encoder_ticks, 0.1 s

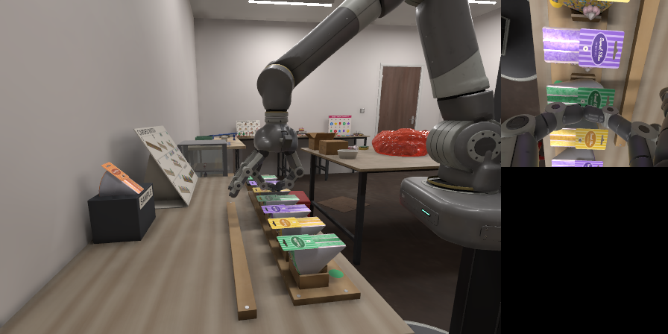R joints -4 12 0 117 -16 59 -30, 510 36 884, 2 0 -100, 95 31 2, 0, tips 0 -14 158, 30 113 166, 0 7 161, -30 113 166. Torso joints 619. Base. Camera 453 682 1071, 18 -96 -19, -98 -18 -1
1997,2179,2048,3383,1871,2717,1711,0,0,-14,158,30,113,166,0,7,161,-30,113,166,619,0,0,2048

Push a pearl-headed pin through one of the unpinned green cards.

1997,2182,2048,3383,1873,2712,1712,0,0,-12,157,30,113,166,0,4,159,-30,113,166,619,0,0,2048
